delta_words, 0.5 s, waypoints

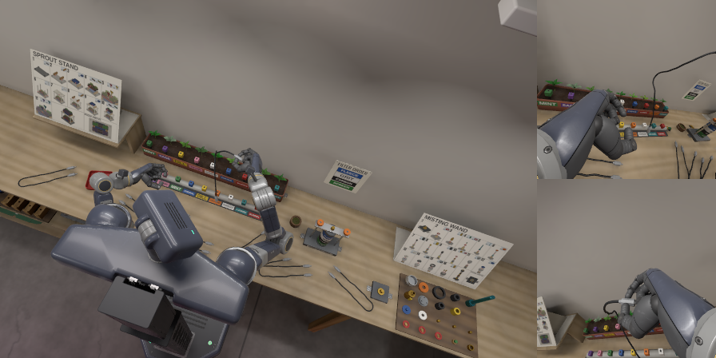R 28 997 688, -73 45 52, 54 -9 84, 2, tips 18 34 106, 18 58 108, 7 45 62, -11 43 56, -22 42 51. L -249 1178 668, 84 52 -14, -18 3 -98, 12, tips 17 -27 106, 17 -66 108, 6 -44 74, -10 -40 66, -22 -39 60. Base. Camera 1471, 13 85 51, 99 -15 0

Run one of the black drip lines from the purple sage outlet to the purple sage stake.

R left 35 up 26 away 4 tipnear 2 ccw 1 tipleft 6 close 2t501510495i502490494m500500501r500500500l501500500 L right 11 down 24 near 15 tipnear 2 ccw 3 tipleft 1 close 1t500500500i500500500m499500500r500500500l501500500 B500500500
